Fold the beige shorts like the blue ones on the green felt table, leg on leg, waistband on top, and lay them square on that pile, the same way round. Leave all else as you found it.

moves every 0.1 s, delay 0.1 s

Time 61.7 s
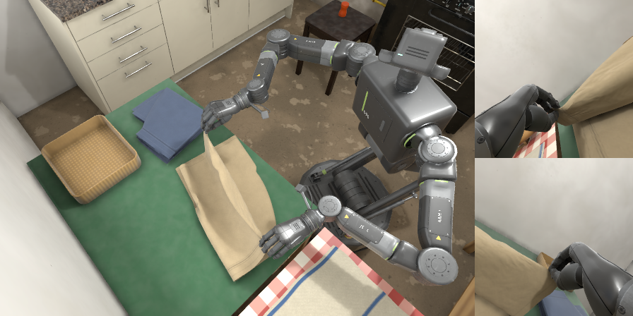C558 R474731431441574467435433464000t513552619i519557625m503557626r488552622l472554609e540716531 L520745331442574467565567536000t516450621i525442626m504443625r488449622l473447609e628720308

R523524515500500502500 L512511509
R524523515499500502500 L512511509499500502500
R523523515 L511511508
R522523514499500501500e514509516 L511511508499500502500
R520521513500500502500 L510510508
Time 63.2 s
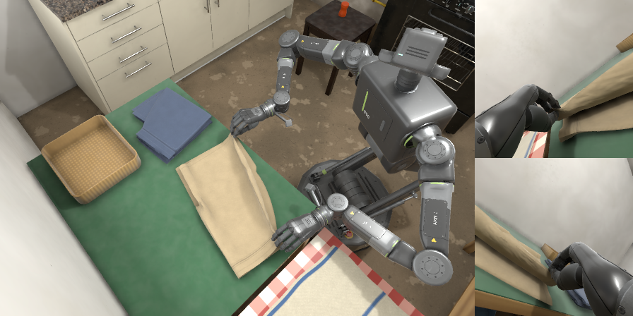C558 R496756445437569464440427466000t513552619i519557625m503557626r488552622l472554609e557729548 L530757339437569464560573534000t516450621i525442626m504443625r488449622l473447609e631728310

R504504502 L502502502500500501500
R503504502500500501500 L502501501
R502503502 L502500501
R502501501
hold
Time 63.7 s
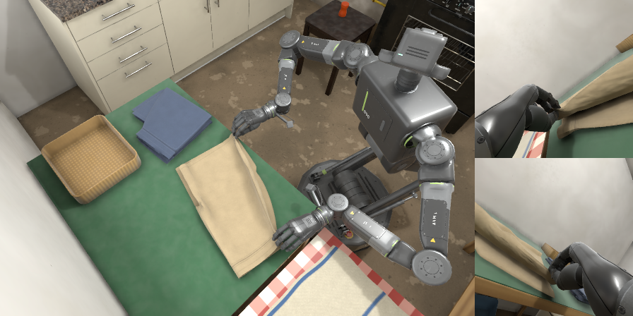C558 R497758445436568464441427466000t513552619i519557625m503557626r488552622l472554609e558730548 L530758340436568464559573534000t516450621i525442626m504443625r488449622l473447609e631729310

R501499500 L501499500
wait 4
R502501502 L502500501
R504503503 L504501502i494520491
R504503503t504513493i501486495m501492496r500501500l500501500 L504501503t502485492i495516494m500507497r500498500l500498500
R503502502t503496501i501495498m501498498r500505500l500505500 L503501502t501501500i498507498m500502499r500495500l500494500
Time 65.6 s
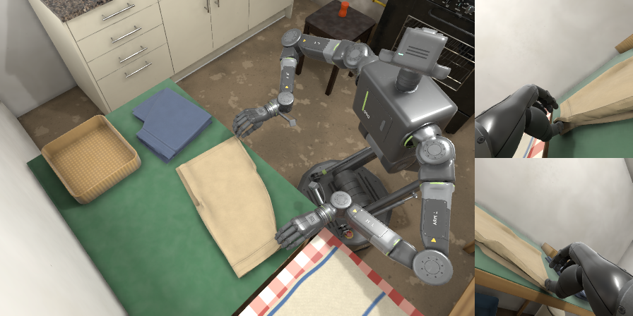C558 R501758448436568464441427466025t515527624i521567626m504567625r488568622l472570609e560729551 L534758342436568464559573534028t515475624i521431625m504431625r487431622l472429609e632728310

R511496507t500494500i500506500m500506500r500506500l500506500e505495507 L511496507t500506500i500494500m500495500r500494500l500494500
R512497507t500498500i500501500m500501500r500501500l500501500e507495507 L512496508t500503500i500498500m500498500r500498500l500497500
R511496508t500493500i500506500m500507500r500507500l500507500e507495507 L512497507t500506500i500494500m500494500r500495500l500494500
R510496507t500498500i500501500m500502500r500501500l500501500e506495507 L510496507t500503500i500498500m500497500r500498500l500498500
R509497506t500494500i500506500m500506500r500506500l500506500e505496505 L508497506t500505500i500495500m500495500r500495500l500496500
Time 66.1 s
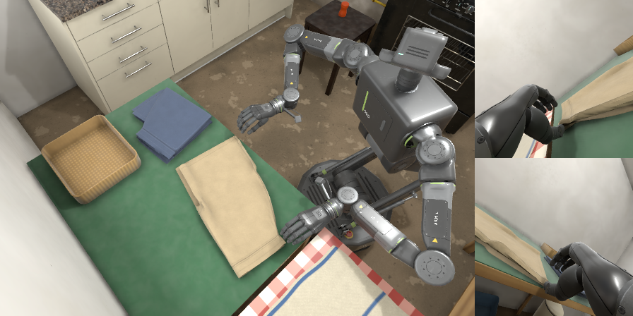C558 R506757452436568464441427466039t515520624i521573626m504574625r488574622l472576609e563726554 L539756346436568464559573534042t515482624i521425625m504424625r487424622l472422610e633729310

R507496504t500495500i500505500m500505500 L506496504t500503500
Rm500504500 L504498502
R502499501 L502499501
hold
hold
L501499500
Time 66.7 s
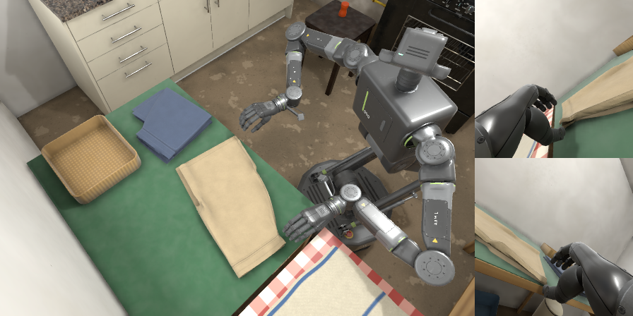C558 R508756453436568464441427466048t515515624i521578626m504578625r488578622l472580609e564725556 L541756347436568464559573534048t515485624i521422625m504421625r487421622l472420610e633729310

hold
R500499499
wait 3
R499495498500500499500t500501500i500499500m500499500 L500497503499501500500
R497490496501500497500 L500496506499502500500
R497487493502500496500 L500495509500503500500
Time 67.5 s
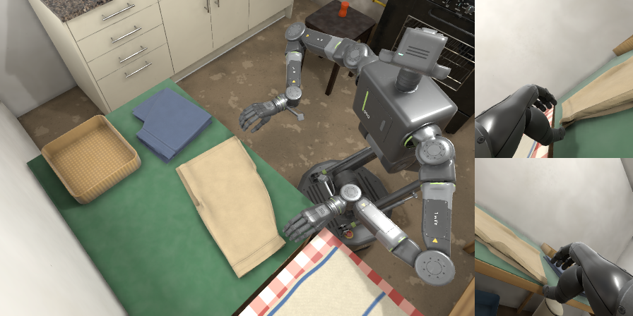C558 R507755452437569464440428466047t515516624i521578626m504578625r488578622l472580609e563725555 L541755348436568464560573533048t515485624i521422625m504421625r487421622l472420610e633729310

R496486492503500496500 L499494510500504500500
R495484491503500495500 L499493511500504500500
R494482490503500495500t500499500i500501500m500501500 L499493512500504500500l500499500
R493481489503500494500 L498492514500505500500
R492481487503500494500r500501500l500501500 L498492514500506500500
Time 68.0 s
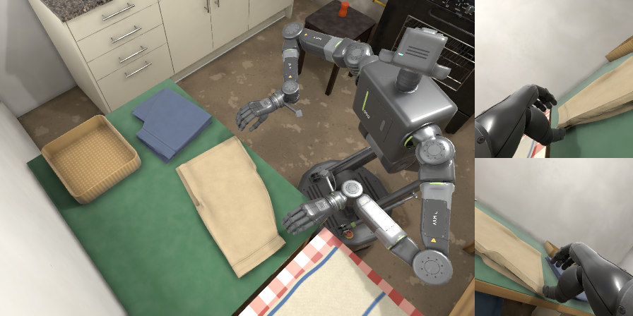C558 R505747447444576468434435462047t515516624i521578626m504578625r488578622l472580609e557722550 L540752354434568469562573529048t515485624i521422625m504421625r487421622l472419610e631729310

R491481485504499493500 L498492515501506500500
R491481483504499493500t500499500i500501500m500501500e479487481 L498492516501506499500t500501500m500499500r500499500e492497501
R490482481504500492500 L497492516500506499500e491496501
R489483479505500492500r500501500l501501500 L496492516500506500500e492497501
R488486475505499492500 L496494516500506500500
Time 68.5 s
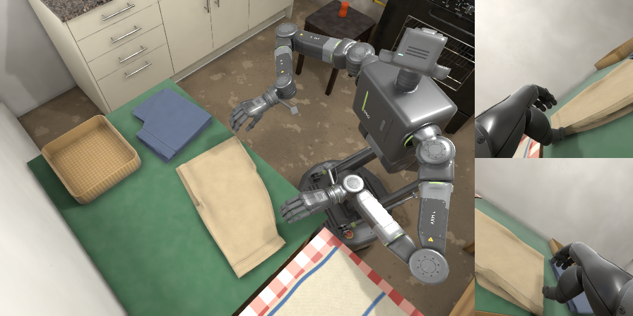C558 R499739438456586474426448457049t515515624i521579626m504579625r488579622l472581609e545715539 L538749362432569477566572522049t515485624i521422625m504421625r487420622l472419610e627728311

R487488472505499492500 L496494516500507500500
R485491469505500491500 L495495516500507500500
R484494466506500490500 L494496515500507500500
R483497464506499489500 L493497514500507499500
R483500462506499489500 L492497513500507499500
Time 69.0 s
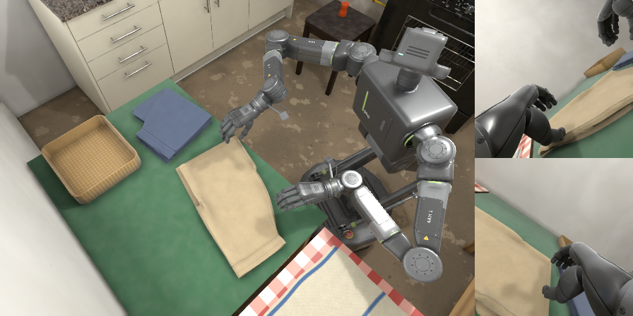C558 R492735422472594483419467452049t515515624i521579626m504579625r488580622l473582609e534710518 L535747371430570485568572513049t515485624i521422625m504421625r487420622l472419610e624728312

R483502462506500490500 L492498513500507500500
R482504461506500491500 L493499513500507500500
R483505462505500492500 L493500511500506500500e493497501
R484506464505500492500e498491449 L493500510500505500500
R484507466505500493500e501491449 L493500510500505500500
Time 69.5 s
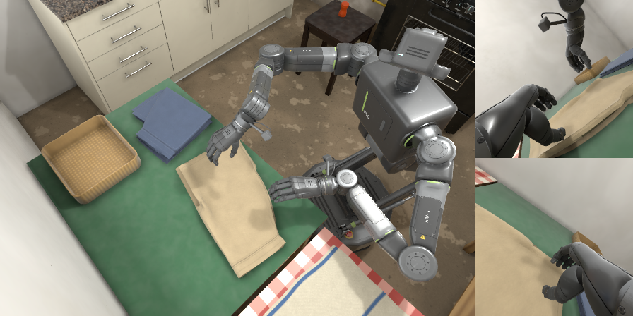C558 R483737402491599494415489449049t515515624i521579626m504579625r488580622l473582609e529706490 L530747377429570493570571505049t515486624i521422625m504421625r487420622l472419610e620727312

R485506468504499494500 L494500510500505500500
R487506472503499494500 L495500509500504499500
R487505474503500495500 L495499508500504500500
R489505479503501496500 L496500506500504500500
R492504483502500496500 L497500505
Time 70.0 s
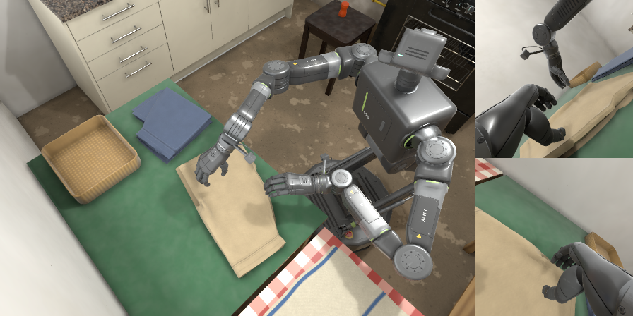C558 R476741385503600502415504447049t515515624i521579626m504579625r488580622l473582609e534703464 L527747382429570499570571499049t515486624i521422625m504421625r487420622l472419610e618727313

R495501492501500498500 L498499504500501500500
hold
hold
R501499502
hold
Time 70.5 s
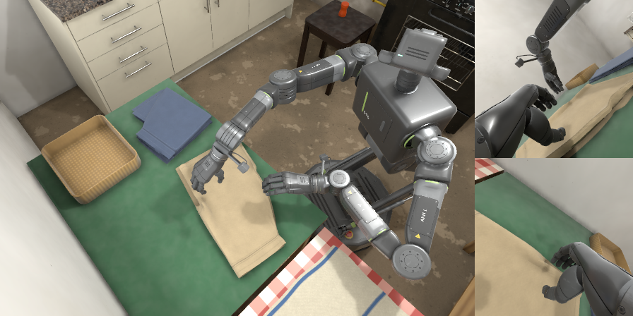C558 R474742382506600503415507447049t515515624i521579626m504579625r488580622l473582609e536702458 L526747383429571501571571498049t515486624i521422625m504421625r487420622l472419610e617727314

hold
hold
R501499503
hold
hold
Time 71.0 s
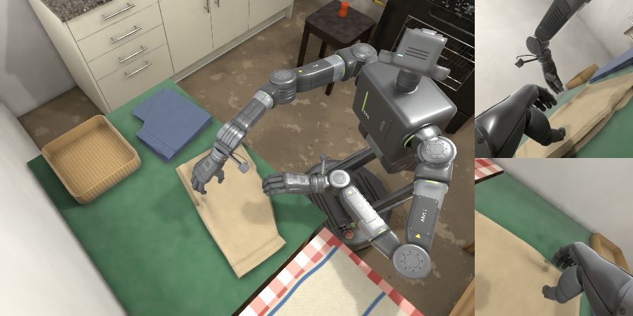C558 R474742382506600503415507447049t515515624i521579626m504579625r488580622l473582609e536702459 L526747383429571501571571498049t515486624i521422625m504421625r487420622l472419610e617727313

hold
B500500501
B502497507
B505492519
B509485534
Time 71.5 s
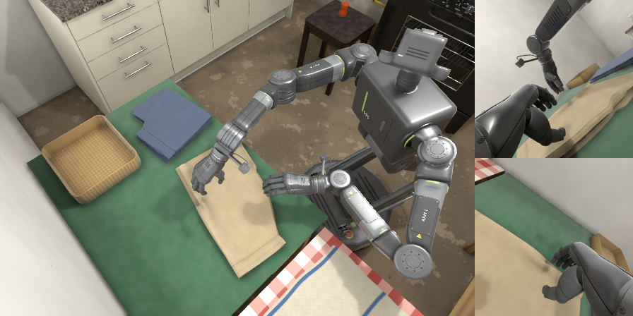C558 R475742377506600503417507444049t515515624i521579626m504579625r488580622l473582609e534702457 L526747380429571498571571501049t515486624i521422625m504421625r487420622l472419610e619727314

B513480547
B516476557
R500499501 B519473565
B521471571
B521470574
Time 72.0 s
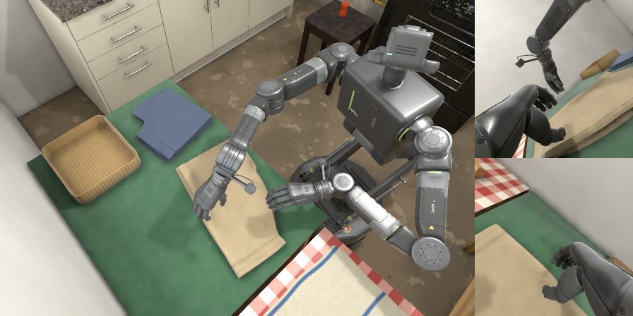C558 R480742352505600505431507428049t515515624i521579626m504579625r488580622l473582609e521702442 L529747366431571483569571516049t515486624i521422625m504421625r487420622l472419610e635727321

B521470573
B520471571
B519473565
B516476557
B513481546
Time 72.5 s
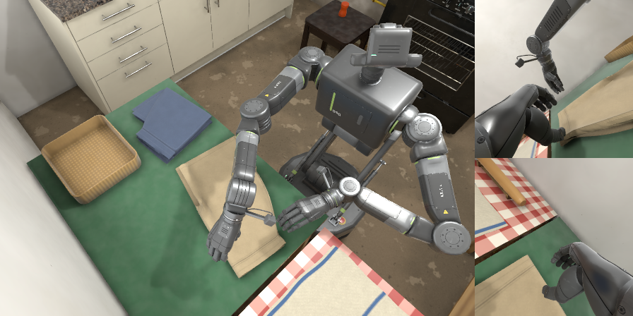C558 R492742324504600506451507413049t515515624i521579626m504579625r488580622l473582609e510702421 L537747350438571467563571533049t515486624i521422625m504421625r487420622l472419610e651727333

B509486534
B505492520
hold
hold
hold
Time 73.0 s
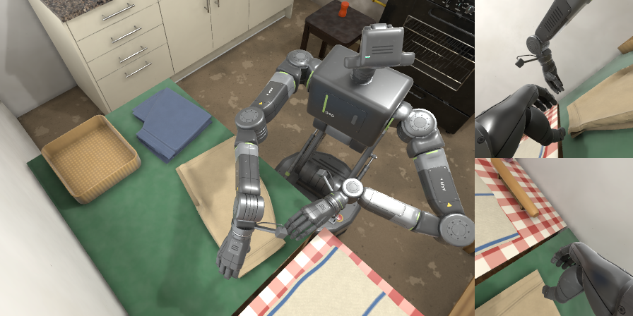C558 R497742317503600506457507410049t515515624i521579626m504579625r488580622l473582609e508702415 L540747346440571462560571537049t515486624i521422625m504421625r487420622l472419610e655727337

L500499501
hold
hold
hold
R500501502 L498500499501500498500
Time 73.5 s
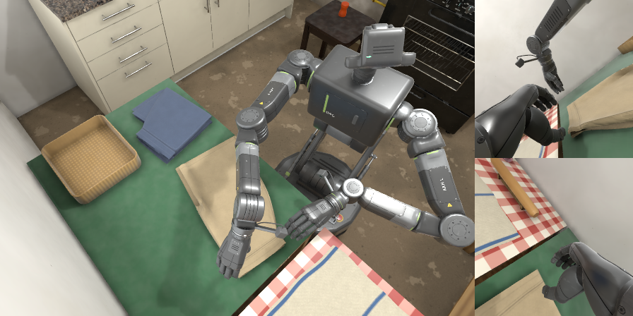C558 R497742317503600506457507410049t515515624i521579626m504579625r488580622l473582609e508702415 L541747346440571462560571537049t515486624i521422625m504421625r487420622l472419610e655727337

R500504502500501500500r500499500l500499500 L495501497503500495500m500501500r500501500
R499506501e503499498 L493502496504499493500
R499507501501501500500t500501500i500499500e504498499 L492503496505499492500t500499500m499500500l500501500
R499507502m500499500 L491504495506499492500m500501500
R500509502500502500500r500499500l500499500 L490505494507499490500m500500501r500501500
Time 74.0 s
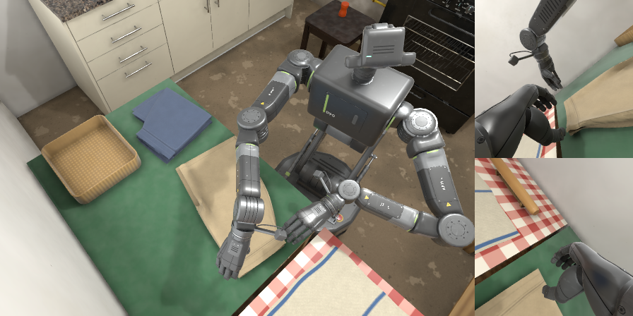C558 R497746317503600507456508411048t515515624i521578626m504579625r488579622l473581609e509702415 L537750343450580468568560543049t515485624i521422625m504421625r487421622l472419610e650724335

R499510501500502500500t501505500i500497500m500498500 L490505493507499489500t500495500i500502500m500501500
R498512502501502500500t500502500i500498500m500498500r500498500l500499500 L491506494507499489500t500498500m500502500r500501500l500501500
R499513502t500504500i500497500l500499500 L492507495507499490500t500495499i500502500r500501500
R499513502t500500499i500499500r500498500l500499500 L493508497506500491500t500501500m500502500r500502500
R498514501500500499500t500499500m500499500l500498500 L494509497506500491500t500497500i500501500l500501500e487490498
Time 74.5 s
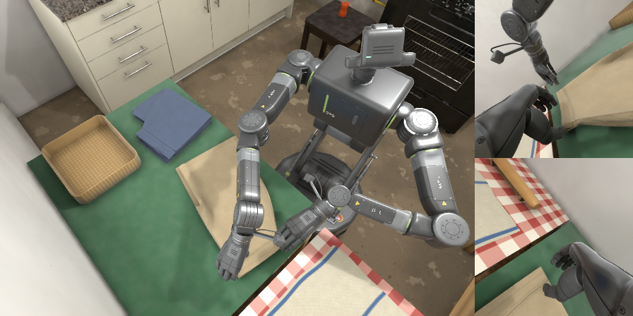C558 R496754317504600508453509412042t515519624i521575626m504577625r488577622l473579609e510706414 L533755340468593480578538551042t515481624i521424625m504424625r487423622l472420610e642719333

R498514502501500499500t500499500i500499500 L495510498506500491500t500501501m500501500
R499513502m500498500r500499500l500498500 L496510499505500492500t500497500i500501500m500501500l501502500
R499512502t500501500m500499500 L497510500504500493500t500501500
R499510502 L498508500503500495500
R499509502 L499508500501500497500t500502500
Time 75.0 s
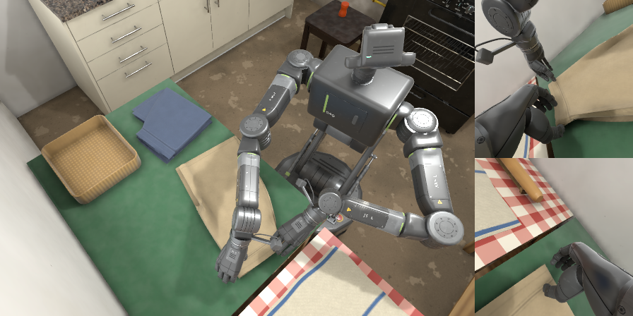C558 R496761317505599509453510412041t515518624i521574626m504575625r488576622l473577609e511709413 L532761339480597487581524553041t515481624i521425625m504425625r487424622l473422610e637716333

R499507502500500500500 L500507501
R500506502 L500506501500500499500
R500505502 L500504501501500499500
R500505502 L499504501
R500504502 L499503501
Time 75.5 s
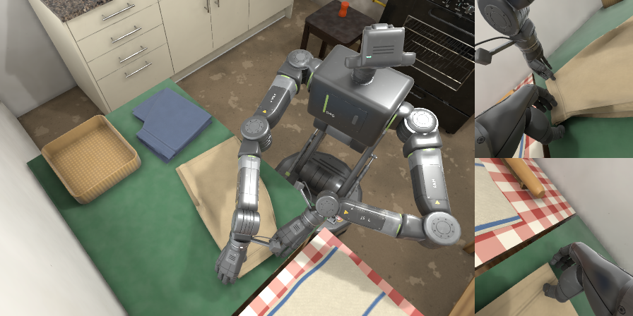C558 R495765317505599509453510412041t515519624i521574626m504575625r488576622l473577609e512711413 L532764339482598488582522553042t515482624i521425625m504425625r487424622l473422610e636717333

R501502502t500502500i500498500m500498500r500498500l500498500 L500502501t500498500i500502500m500502500r500502500l500501500
R502500503501500499500t500505499i500496499r500493500l500493500 L500502500t500496500i500501500m500501500r500506500l500505500
R503500503502500499500t501513498i500492498m500497499 L499501499499500502500t501489498i500505499m500503499l500505500
R503500503503500499500t502523494i500486497m500494498r500495500l500495500 L498501499498500503500t502478495i500510498m500506498r500504500l500504500
R502499503502500499500t503531490i500483496m500491498r500497500 L498501499497500503500t502476494i499512498m500507498r500503500l500503500
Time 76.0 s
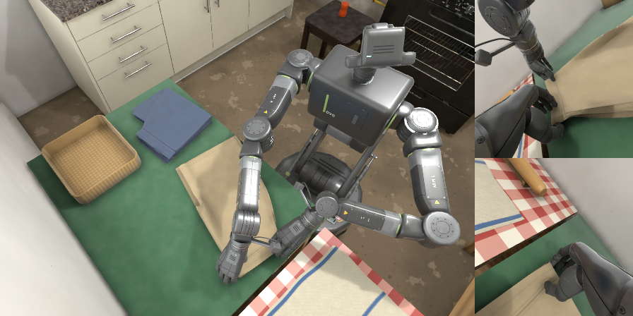C558 R496766318506599512454514412017t516535621i521563623m504570624r488568622l472570609e514711412 L531765339479597487581524553020t516467621i521433624m504430624r487430622l473428610e637719333

R503499504502500498500t503526490i500486496m500491498r500496500l500497500 L498499500497500504500t503474491i499514497m500509498r500503500l500503500
R503498505502500498500t502514495i500491498m500493499r500495500l500495500 L498498500497500504500t502479492i499513497m500509499r500505500l500505500
R504498504502500499500t500505499i499493499r500494500l500494500 L498499500498500503500t501489496r500506500l500506500
R503499503502500499500t500500501i499494499r500495500l500494500 L498499500498500503500t500494498i500509498m500505500r500506500l500506500
R503499504503500499500t500497502i500495499m500499501r500496500l500495500 L498499499498500503500t500497500i500508499r500505500l500505500
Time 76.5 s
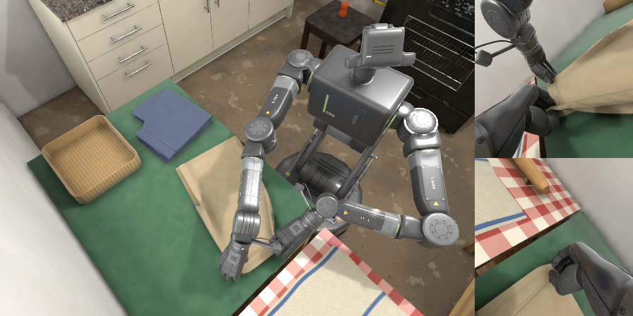C558 R498766319508598516454518413000t516545619i520560624m504562623r488561622l472564609e517710411 L530765338474595483580531552001t517454619i520438624m504438624r487437622l473435610e637721334

R503499504503500499500t500495503i500497500r500497500 L498499499498500503500t499501501i500505499m500502500r500504500l500504500
R503499504t499493503i500498500m500500501r500497500l500498500 Lt499504502i500504500r500503500l500503500
Rt499494503m500500501l500498500 Lt498505502i500502500m500501500r500503500l500503500
Rt499494502i500500501r500498499 Lt498505502i501500500m500500501
R500499502t500495502 Lt499504502
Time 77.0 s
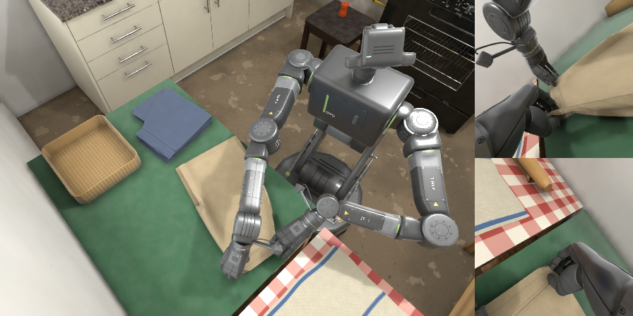C558 R499765319509598518454521414007t515538623i521559624m504562625r488557622l472559609e519710410 L529765337471594482579534551006t516461622i521440624m504439624r487442622l472440610e638722334

Rr500498500l500499500 Lt499504502i500499501
Rl500498500 Li500499501r500501500
Ll500501500
Rm500499501r500499500 Lm500501500r500502500l500502500
Rt500498501 Lt500501500
Rm500499500 L499500502
Rr500499500l500499500 Le498498500
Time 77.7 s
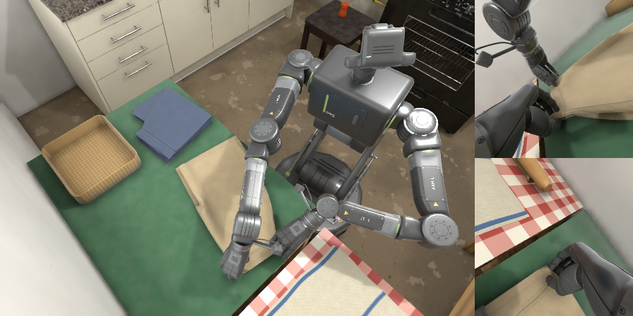C558 R499765319509598518454521414010t516535624i521559625m504561626r488555622l472557609e519709409 L529765337471594482579534551010t515465624i521439625m504440625r487444622l472442610e638722334

Rt500499500i500499500m500499500
hold
hold
R501499503 L501500502497500504500
R502499504i501500500r500501500l500501500 L501501502494500508500t500502500m500499500r500495500l500495500
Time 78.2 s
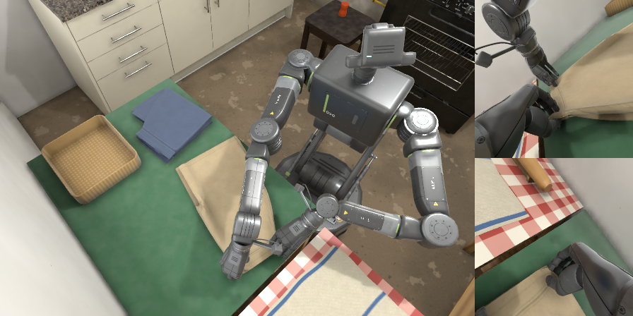C558 R499765319509598518454521414010t516535624i521558625m504560626r488554622l472556609e519709410 L529765338471594481579535551010t515465624i521439625m504440625r487444622l472442610e638722334

R502500504i500501500r500504500l500504500 L501502502493500510500t500502501i500501500m500500501
Rt499501501i500499500m500498500 L501504502493500510500t500500501i500502500m500502500r500498500l500498500
Rt500505499i500496499m500498499r500498500l500498500 L502505502494500510500t501496499m500501499r500503500l500503500
Rt501514496i500491497m500495498r500496500 L502506501494499510500t503483494i499510497m500505498r500505500l500505500
Rt503525489i499484494m500491496r500495500l501495500 L501505501494499509500t504472487i499516493m501508496e506515505
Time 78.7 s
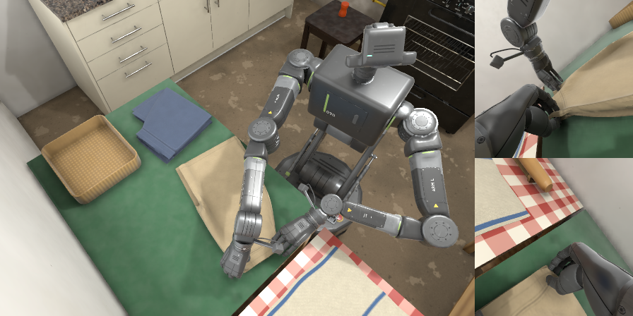C558 R499765320509598518454520414007t515537624i521558625m504559625r488556622l472558610e518710410 L530766338455584471571554546006t515461623i521440625m504441625r487442622l472440610e644731337

Rt504531484i499482492m501489495 L500503501495500507500t504472486i499518493m501509497
Li499517493
Ri498482492m501491496 Lt504474486r500501500l500501500
R501500502m500491496r500499500l500499500 Lt504473486i499519492m500509496r500502500l500502500
Rt503527486m500490496 L500500500
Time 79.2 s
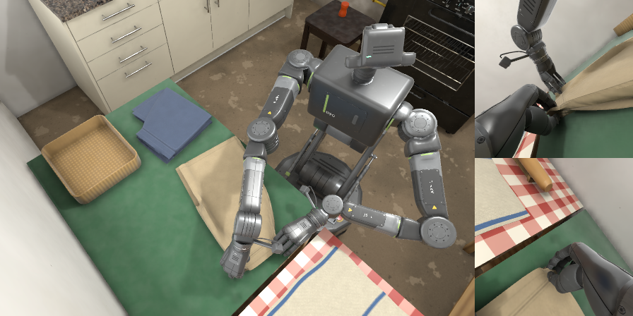C558 R499766320509598518454520414000t516544622i527554624m504557624r488552622l473554610e517710410 L530766338448579467566561543000t515457622i519441625m504442625r487446622l472444610e645734338

R500498502i493484493r500498500 L500499500m500510496
R500495502499500500500l500499500 L500496501i501520492
R499490502497500501500i492484493 L501491502
R497486503496500502500t504526485m501489495l500499500 L501487503t505473486r500501500l500501500
R496483503496500502500i493483492m501488495r500499500 L501484504i501521491
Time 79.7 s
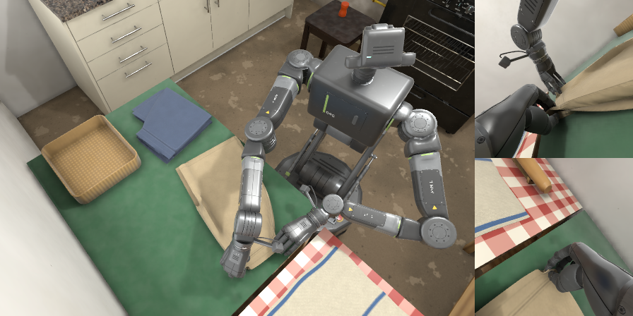C558 R498763320508599515454517413000t514545621i524554625m504557625r488550622l473552610e512710413 L530764339449579467566561543000t515456622i518440625m504443625r487447622l472445610e645732337

R497482503496500502500t506526486i496481492l500499500e487492508 L501483505i501522491
R497483502496500502500 L501483505t504473485m501510495
R497485502496500502500i496481491 L501485504
R498490502497500501500t507527485i499480490m501487494r500499500l500499500 L501489504r500501500
R498492502498500501500t507528485 L501493503
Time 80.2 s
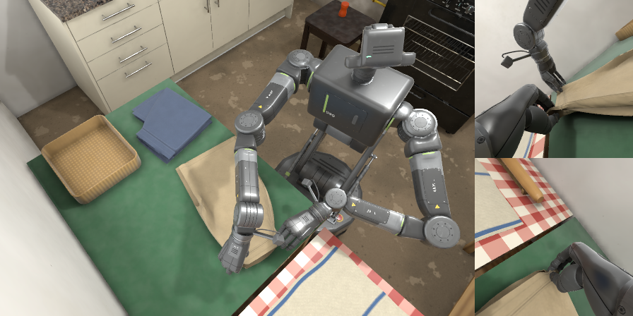C558 R497756320505599509453510412000t513545622i523554625m504558626r488550622l472551610e506707417 L530757340448579467566561543000t515455622i516440625m504444625r487448622l472446610e645729336

Ri496481491 L500495502
hold
Ri497480491
hold
Rr500499499
Rm502487494l500499500
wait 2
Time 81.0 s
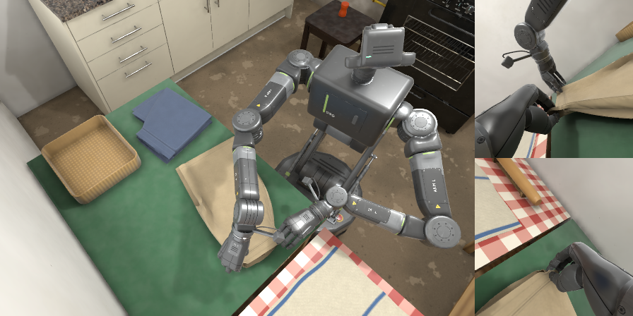C558 R497755320504600508453509412000t513545622i523554626m504557627r487548621l472550610e505707418 L530755341449579466566561543000t516455622i516440626m504443625r488449622l472446610e645729336

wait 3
R498494503499500499500 L499494503499500500500
R496489506498500499500 L497489505498500499500
R494484508497500499500 L495484507498500498500e489490496
R494482509497500498500 L494481509497500498500e486488496
R493479510496500497500 L493478510496500498500e484488497
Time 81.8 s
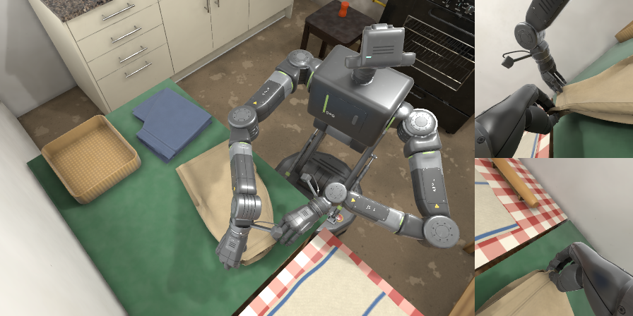C558 R495749322506600505453507412000t513545622i523554626m504557627r487548621l472550610e500705421 L528750343450579464567561541000t516455622i516440626m504443625r488449622l472446610e641726335

R493478511496500497500 L492475510496500498500e483487497
R492476513496500497500 L491474511496500497500
R491475514496500497500 L491473513496500497500l501501500
R490474514495500497500 L490473515495500497500
R491475515495500497500 L489473515495499497500
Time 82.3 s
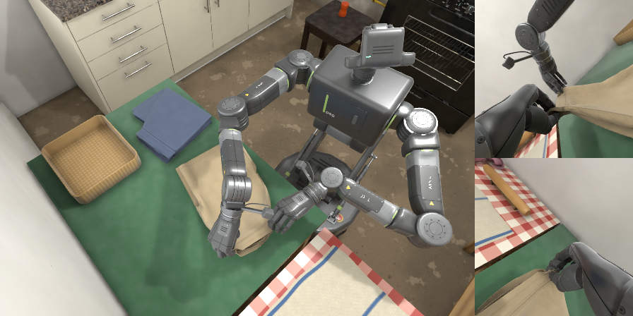C558 R491737328511599497454502411000t513545622i523554626m504557627r487548621l472550610e491703430 L524737348454578458571561536000t516455622i516440626m504444625r488449622l473447610e630719334

R490476516495500496500 L489474516495499496500
R490477517494499496500e485495520 L490476516495500496500e474481502
R490478516494499496500 L491477517494500496500e475480503
R491480515495500497500 L491479516495500497500e477483505
R492482514496500497500 L492481514496500498500
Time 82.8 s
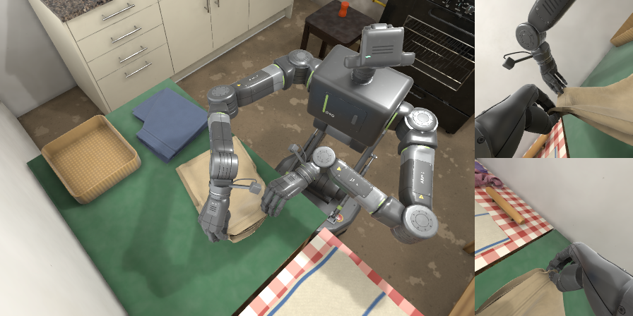C558 R485726336518597487454496411000t513545622i523554626m504557627r487548621l472550610e484700441 L518725356459577450574559531000t516455622i516440626m504444625r488449622l473447610e616709336

R493484512496500497500 L493484512496500498500
R495488510497500498500 L495487510497500498500
R496489508498500499500 L496489509498500498500
R498493505499500499500 L498493506498500499500
hold
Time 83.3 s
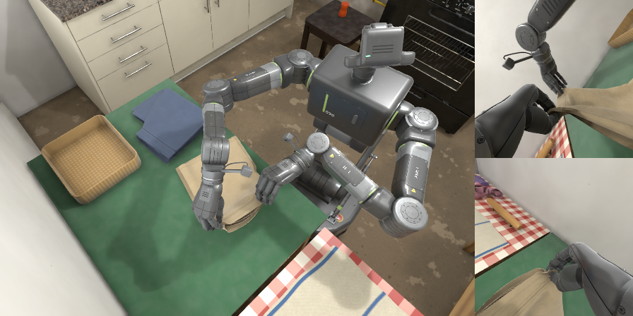C558 R482720340521596482454494412000t513545622i523554626m504557627r487548621l472550610e480700446 L515719361462575446577558527000t516455622i516440626m504444625r488449622l473447610e609705338

hold
hold
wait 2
R502498500 L502498500
L503498500
R502498500
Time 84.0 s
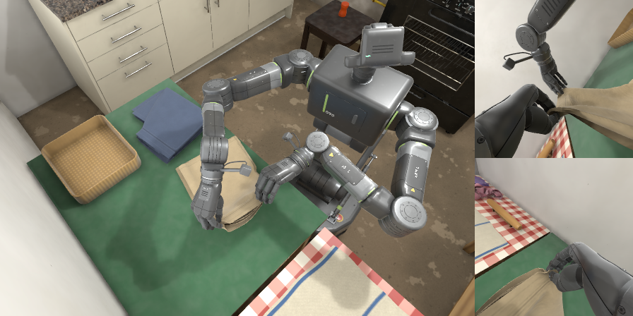C558 R483720340522596482454494412000t513545622i523554626m504557627r487548621l472550610e481700446 L515719361462575446577558527000t516455622i516440626m504444625r488449622l473447610e609705338

hold
hold
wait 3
B498494500
B495483500
B491470500
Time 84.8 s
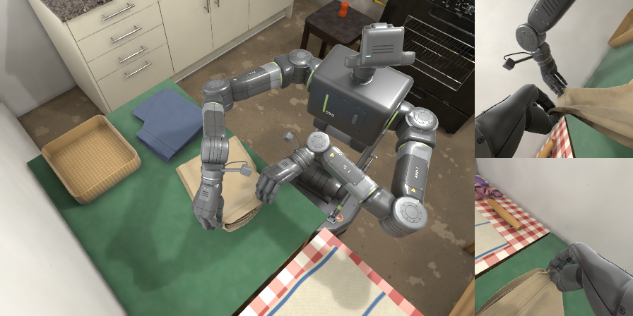C558 R482720341521596482454494412000t513545622i523554626m504557627r487548621l472550610e479700449 L515719361462575446576558527000t516455622i516440626m504444625r488449622l473447610e607705341

B487458500
B484449500
B482444500
L501499500 B481441500
B482441500
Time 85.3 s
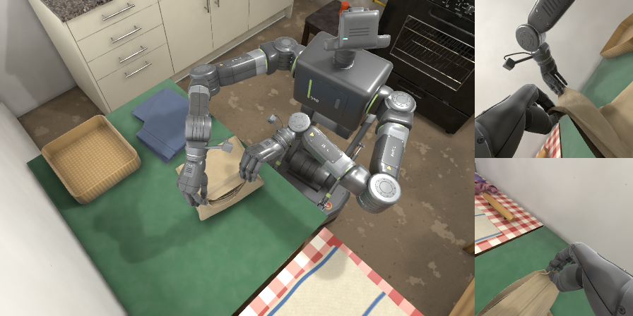C558 R465720367522596482454494412000t513545622i523554626m504557627r487548621l472550610e463700473 L498718387462575446577558527000t516455622i516440626m504444625r488449622l473447610e591705365

B484445500
B485451500
B487460500
B491472500
R504498498500500501500 B495484500
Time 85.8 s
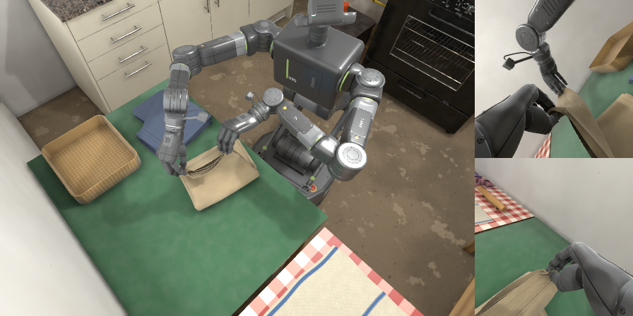C558 R451720388522596482453494412000t513545622i523554626m504557627r487548621l472550610e449700493 L483719408462575446577558527000t516455622i516440626m504444625r488449622l473447610e577705386

hold
hold
hold
R499498503
hold
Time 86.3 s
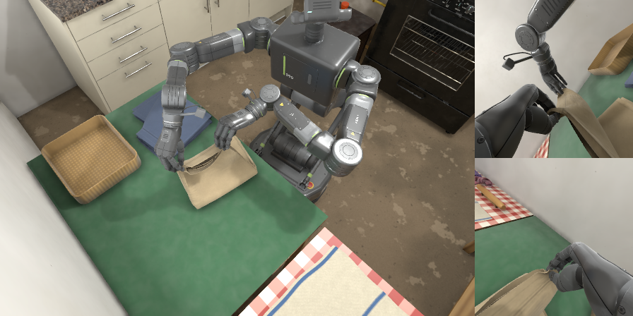C558 R451720388521596482454494412000t513545622i523554626m504557627r487548621l472550610e448700495 L483719409462575446576558527000t516455622i516440626m504444625r488449622l473447610e576705387

hold
hold
hold
hold
hold
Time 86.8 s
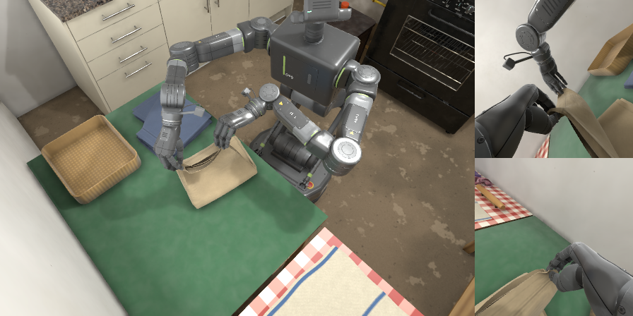C558 R450720389521596482454494412000t513545622i523554626m504557627r487548621l472550610e448700495 L482719409462575446577558527000t516455622i516440626m504444625r488449622l473447610e576705387

hold
hold
hold
hold
hold
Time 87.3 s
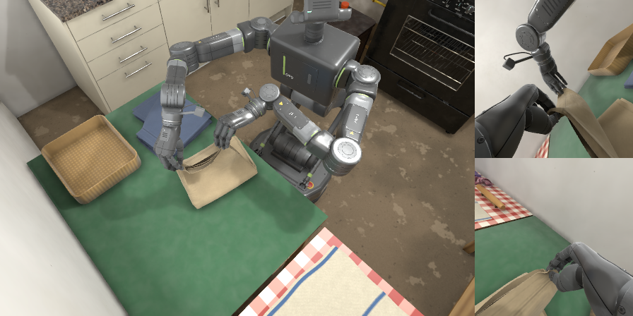C558 R450720389521596482454494412000t513545622i523554626m504557627r487548621l472550610e448700495 L482719409462575446577558527000t516455622i516440626m504444625r488449622l473447610e576705387

hold
R499499503499500499500 L499499504499500499500
R498500506497500498500 L497500507497500498500
R496502509496500498500 L495501510496500498500
R495503510495500497500 L494502511495500497500
R495503510495500496500 L494503512495500496500
